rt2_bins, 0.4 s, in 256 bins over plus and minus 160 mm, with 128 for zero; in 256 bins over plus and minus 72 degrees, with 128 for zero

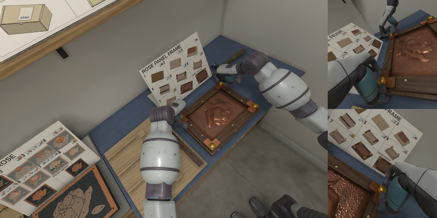R 755 -195 848, 5 1 -100, 99 15 5, 14, tips 23 34 133, 26 82 135, 9 54 92. L 714 136 848, 3 -5 -100, -59 80 -6, 14, tips 24 -34 133, 26 -83 135, 9 -54 92. Base. Camera 341 328 1607, 52 -16 -84, -52 -84 -16

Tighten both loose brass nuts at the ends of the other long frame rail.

0 128 130 126 128 128 164 225 129 127 128 128 128 128 128 128 128 127 129 127 129 128 164 224 128 128 128 128 128 128 128 128 128 128 128 128
